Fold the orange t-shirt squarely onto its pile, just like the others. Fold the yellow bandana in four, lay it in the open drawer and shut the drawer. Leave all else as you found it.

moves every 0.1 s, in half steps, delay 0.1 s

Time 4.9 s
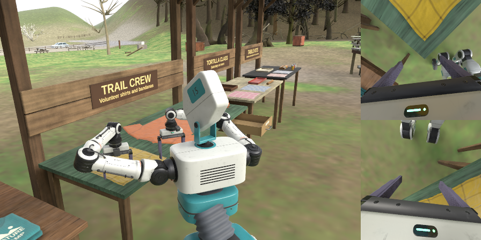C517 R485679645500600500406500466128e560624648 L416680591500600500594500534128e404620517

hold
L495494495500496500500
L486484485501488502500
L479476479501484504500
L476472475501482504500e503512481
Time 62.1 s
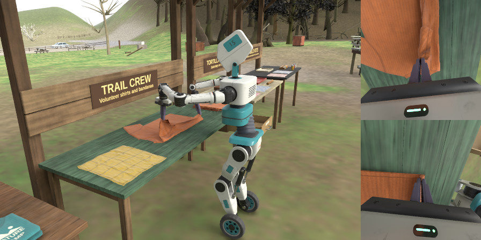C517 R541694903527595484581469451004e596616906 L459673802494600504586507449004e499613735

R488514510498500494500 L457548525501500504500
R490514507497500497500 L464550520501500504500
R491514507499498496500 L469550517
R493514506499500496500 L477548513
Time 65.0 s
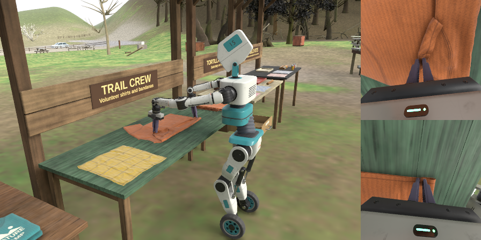C517 R532702908517598490584480450007e593618905 L444702811491599506585511449019e502625754

R493500504501500504516 L495498504502500501506
R493500504502500506500 L494500502501500502500
R495500505504500505505 L493500504501500502505
R495500504 L495500505501500502500
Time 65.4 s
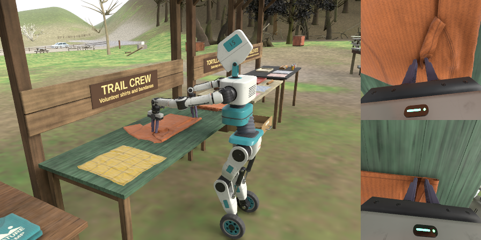C517 R531702909513599492585484450030e595618906 L442702811489599507585513449030e503625754

R494500502501500502500 L495500504
R496500501501500502500
hold
hold
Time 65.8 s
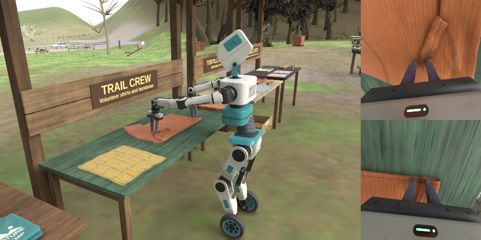C517 R530702910512599493585486450030e595618906 L442702812489599507585513450030e503625755

hold
hold
R495500504501502502500 L493502504503500503500
R489502505503502503500 L488502508504500505500
R485502506503500503500 L484502511504500505500
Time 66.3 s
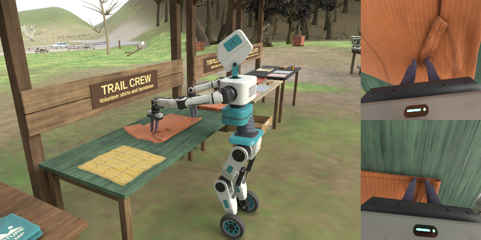C517 R529702910511599493585487449030e594618905 L441702813487599508585515450030e503625755

R486502508504500505500 L482502511504500507500
R486502508504500505500 L482502511505500509500
R486500508504500505500 L484502509505500509500
R484500509504500505500 L484502511504500507500
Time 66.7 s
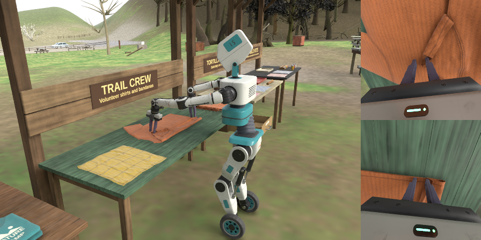C517 R526702912508600496585491449030e593618905 L437702815482598511584522450030e503626756

R484500509504500505500 L484502511504500507500
R486502508504500507500 L484502511505500509500
R487500506504500507500 L484500509505500511500e496500487
R487498506504500505500 L486498508505500509500e497496488
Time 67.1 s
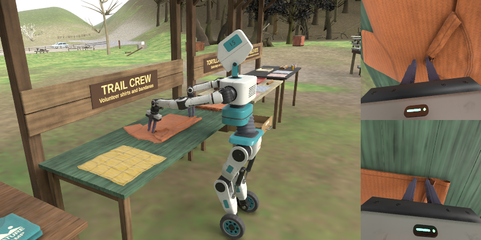C517 R523703914503600498586497449030e593618905 L433702817476596514583528451030e503626755

R488492508504500505500 L486494508504500507500
R487476506 L485478506504500505500
R487458506 L487458504
R490454503 L490454503
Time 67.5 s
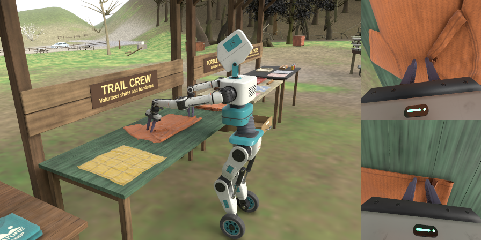C517 R520699915500600500586500448030e593616905 L430699819471594517581534452030e502624754

R496462499e498476501 L499460498499500498500
R503472489 L514468484496500493500
R511480480 L531476469492500488500
R519484472 L550482455491500484500
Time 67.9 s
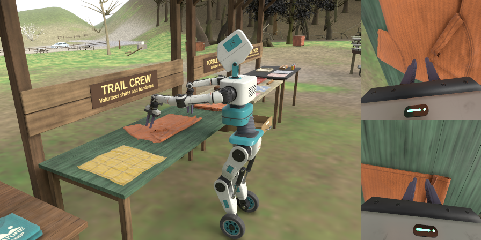C517 R520691913500600500586500449030e594612906 L432691816474595515582530451030e501620751

R524486466 L563484445491500484500
R529490463 L570488439492500486500e492490421
R528492461 L571492436492500486500e496490426
R527494461 L569494441491500484500e501492437
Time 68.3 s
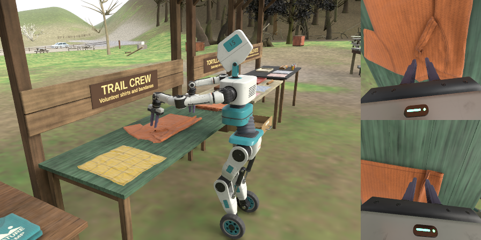C517 R525688906500600501586501449030e600610910 L446687804484598509585518450030e499619734

R523498464498500499494 L562498447492500486494
R522502467 L554504454493500490500
R520506469500500500490 L547510460495500491489
R519512472500500500500 L542514463497500490500
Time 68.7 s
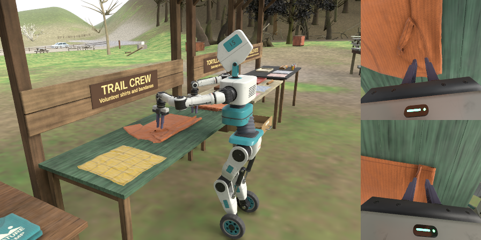C517 R530688898500600500586500449020e604610911 L458687793493600504586508449019e500619723

R517514472499500498496 L540516466496500493496
R515516473 L538518471496502495500
R516518475498500501496e505498503 L534520472496500495497
R514518477e509500504 L528522475498500494500
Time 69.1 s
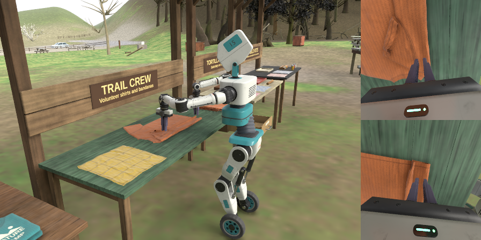C517 R534691892500600500586500448012e606611912 L467691786497600502586504449012e502620716

R514514482500500500500 L525520478498500494500
R507510490 L515512487
hold
hold
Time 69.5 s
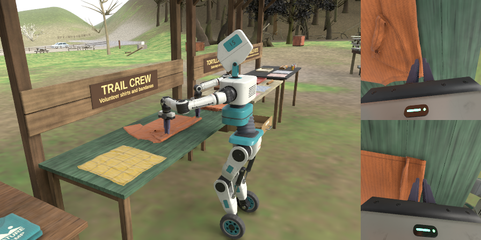C517 R536694889500600500586500448012e606611912 L471694782500600501586501449012e503621713

L500500500
R500502500 L500502500
R500516500 L497516503
R498530501 L491530505
R496536501 L489536505
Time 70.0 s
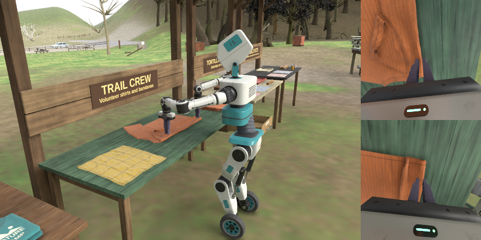C517 R536696889500600500586500448012e606613912 L471696782500600501586500449012e503623715

R497534503 L490534507
R499524502 L493524504
R498514501 L498514501
R499510498 L500510500
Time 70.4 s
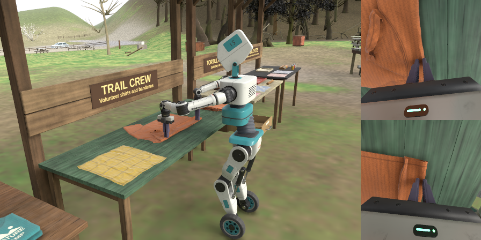C517 R536703889500600500586500448012e605616911 L469703783500600500586500449012e503625717

R500510500 L500510500
R500510500 L500508500
R500508500 L500508500
hold
